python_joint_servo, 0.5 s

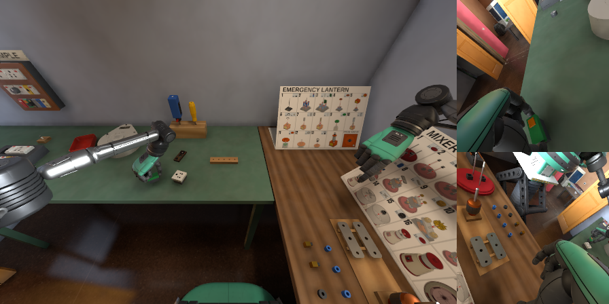R joints 69 70 -59 76 114 -109 -110, 416 -420 173, -2 -2 -100, -51 86 -1, 43, tips 15 7 125, 15 87 125, 7 44 74, -10 40 66, -22 39 59. L joints 75 39 -85 75 61 -110 155, 507 312 36, 1 -1 -100, 48 -88 1, 26, tips 15 -17 124, 15 -71 125, 7 -44 71, -10 -40 64, -21 -40 57. Torso joints 260. Base. Head 0 38. Camera 133 0 537, 72 0 -70, 0 -100 0
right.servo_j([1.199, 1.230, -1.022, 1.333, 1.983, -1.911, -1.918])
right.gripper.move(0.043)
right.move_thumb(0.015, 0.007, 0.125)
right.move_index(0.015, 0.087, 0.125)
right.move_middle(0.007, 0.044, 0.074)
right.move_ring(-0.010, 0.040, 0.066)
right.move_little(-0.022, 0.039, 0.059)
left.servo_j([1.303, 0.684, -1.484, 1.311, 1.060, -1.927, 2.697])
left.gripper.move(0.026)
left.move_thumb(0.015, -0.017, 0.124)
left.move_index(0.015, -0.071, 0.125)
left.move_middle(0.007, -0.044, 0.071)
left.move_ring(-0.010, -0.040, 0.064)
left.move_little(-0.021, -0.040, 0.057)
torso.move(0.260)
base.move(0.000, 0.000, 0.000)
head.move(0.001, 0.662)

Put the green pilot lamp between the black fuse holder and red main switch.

right.servo_j([1.201, 1.231, -1.021, 1.335, 1.984, -1.912, -1.916])
right.move_middle(0.007, 0.044, 0.073)
right.move_ring(-0.010, 0.041, 0.065)
right.move_little(-0.021, 0.039, 0.059)
left.servo_j([1.515, 0.749, -1.588, 1.425, 1.221, -2.010, 2.721])
left.gripper.move(0.011)
left.move_thumb(0.017, -0.038, 0.120)
left.move_index(0.018, -0.050, 0.120)
left.move_middle(0.007, -0.044, 0.066)
left.move_ring(-0.010, -0.040, 0.060)
left.move_little(-0.021, -0.040, 0.053)
